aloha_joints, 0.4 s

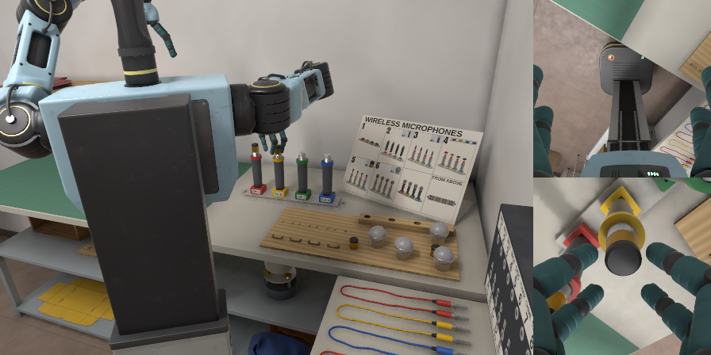R joints 92 41 -105 63 -82 80 1, 583 -318 977, -2 0 -100, -94 -34 2, 34, tips 18 -25 131, 19 25 131, -19 23 131, -19 -23 130. L joints 144 -1 -128 49 -28 104 -51, 482 38 1339, 0 0 -100, 0 -100 0, 112, tips 19 66 131, 19 -66 131, -19 -66 131, -19 66 131. Torso joints 762. Base. Camera -713 -133 1441, 91 -11 -40, -14 -99 -6
[2.515, -0.017, -2.240, 0.860, -0.485, 1.818, -0.896, 1.00, 0.019, 0.066, 0.131, 0.019, -0.066, 0.131, -0.019, -0.066, 0.131, -0.019, 0.066, 0.131, 1.612, 0.717, -1.827, 1.091, -1.430, 1.403, 0.010, 0.31, 0.018, -0.025, 0.131, 0.019, 0.025, 0.131, -0.019, 0.023, 0.131, -0.019, -0.023, 0.130, 0.762, 0.000, 0.000, 0.000]

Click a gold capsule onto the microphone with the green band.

[2.516, -0.017, -2.239, 0.862, -0.485, 1.817, -0.896, 1.00, 0.019, 0.066, 0.131, 0.019, -0.066, 0.131, -0.019, -0.066, 0.131, -0.019, 0.066, 0.131, 1.671, 0.735, -1.810, 1.120, -1.422, 1.470, 0.020, 0.30, 0.018, -0.025, 0.131, 0.019, 0.025, 0.131, -0.019, 0.024, 0.131, -0.019, -0.024, 0.130, 0.762, 0.000, 0.000, 0.000]
